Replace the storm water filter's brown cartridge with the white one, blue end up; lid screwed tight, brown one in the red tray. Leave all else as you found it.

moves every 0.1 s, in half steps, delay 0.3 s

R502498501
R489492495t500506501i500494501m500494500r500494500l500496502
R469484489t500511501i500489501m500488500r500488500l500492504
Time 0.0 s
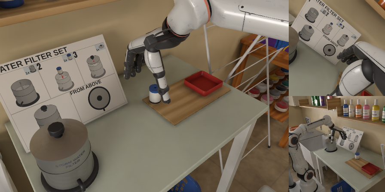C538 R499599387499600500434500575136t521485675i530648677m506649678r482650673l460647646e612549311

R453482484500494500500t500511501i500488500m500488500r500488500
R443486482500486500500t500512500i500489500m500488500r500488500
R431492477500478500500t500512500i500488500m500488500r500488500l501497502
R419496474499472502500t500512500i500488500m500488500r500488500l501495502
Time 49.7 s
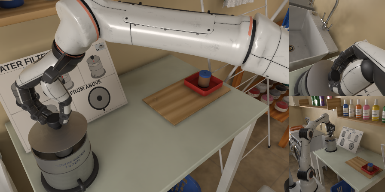C538 R440603355501600500404501526031t521540676i534591678m509592677r486560579l469560572e572553326

R503498499
hold
hold
R503498499
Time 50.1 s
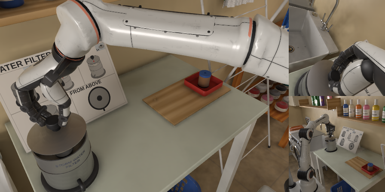C538 R440603355500600500404500526031t521540676i534591678m509592677r486560579l469560572e573553326

R503500499
R503504499
R503506499
R503506499
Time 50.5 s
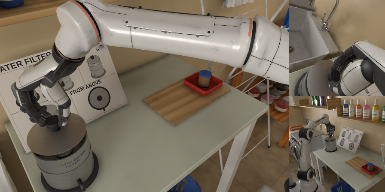C538 R440604355500600500404500526031t521540676i534591678m509592677r486560579l469560572e573553326

R503506499
R503508499
R503508499
R504506500
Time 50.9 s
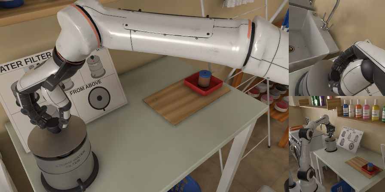C538 R440606355500600500403500526031t521540676i534591678m509592677r486560579l469560572e573553326

R504506500
R502506501
R502506501
R503496499
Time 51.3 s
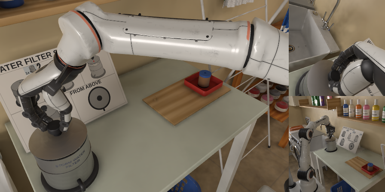C538 R440608355500600500404500526031t521540676i534591678m509592677r486560579l469560572e573552326

R502496501
hold
hold
hold
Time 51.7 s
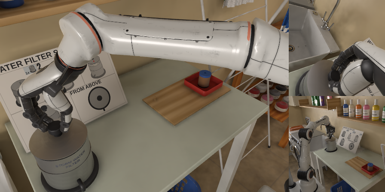C538 R440608355500600500404500526031t521539676i534591678m509592677r486560579l469560572e573552326

hold
R502498501
R502500501502506501500
R502500501500528500500
R502500501500550500500
R502500501502564501500
R503498499503568499500
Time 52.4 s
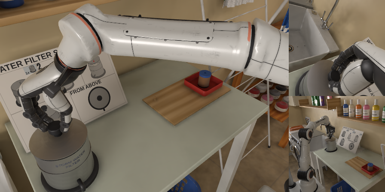C538 R440608355500600500405500530031t521539676i534591678m509592677r486560579l469560572e573552325

R502498501501570498500
R502498501501570498500
R502498501503570499500
R502498501501568498500
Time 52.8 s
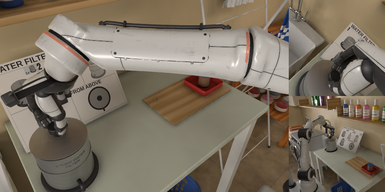C538 R440608355499600500429500570031t521539676i534591678m509592678r486560579l469560572e571553323

R503498499501546498500
hold
hold
hold
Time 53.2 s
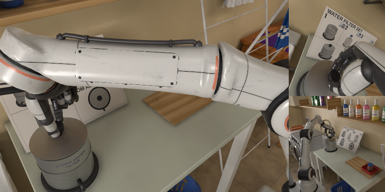C538 R440609355499600500472500596031t520539676i534591678m509592678r486560579l469560572e559558321

hold
hold
R504498500
hold
hold
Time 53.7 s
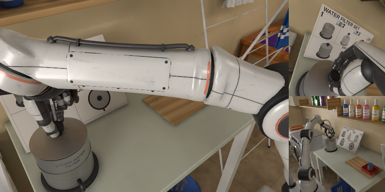C538 R440609355500600500475500597031t521540676i534591678m509592678r486560579l469560572e556560320

Rt502517496i498491498m500492498
R504496500t500503500i500499500m500499500
R504494500t500499500i500501500m500501500
R504488500t500499500i500501500
R505466503t500499499i500502499m500502499
R506448506500498500500t500498500i500502500m500503500
R506462509500484500500t500493500i500508500m500508500r500499502l501498503
R507484512500470500500t500488500i500513500m500512500r500499505l500498505
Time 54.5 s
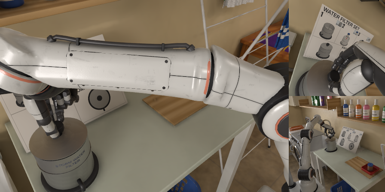C538 R440608355500600500475500597035t521537677i534593678m509594678r486560579l469560572e556560320

R510496514500464500500t500491500r500499505l501497508
R509498515500464500500r500498509
R508498517499462502500l500500504
R511496516499462502500t501500500r500499506l500500502
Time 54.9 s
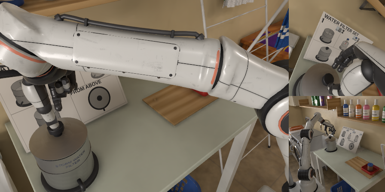C538 R441601357500600500464500593050t521530676i534602678m509602678r486559582l469558575e559559321

R511496516499464502500l501500502
R511498516501464503500r500500502l501500502
R510500518501462503500l501500502
R510498518499462502500l500499502
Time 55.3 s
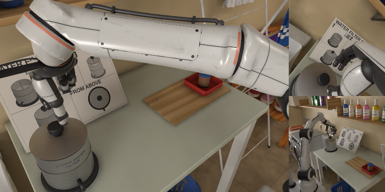C538 R442600361501600500439500579060t521526676i534607678m509607678r486557591l469556582e567555323

R510498518499464502500
R511500516499464502500
R511498516498464503500
R509498515498466503500
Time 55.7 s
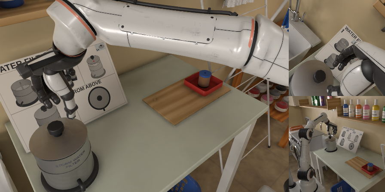C538 R443600364501600501419500559060t521526676i534607678m509607678r486557593l470556584e572553325

R509498513499474502500
R506498509499482502500
R504498505499490502500
hold
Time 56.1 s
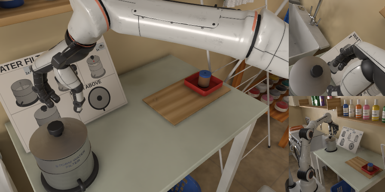C538 R445600368500600501406500535060t521526676i534607678m509607678r486557593l469555585e574552327

hold
hold
Rt506503501i500505500m500501501
Rt540521498i501528499m500519504r499499507l501500502
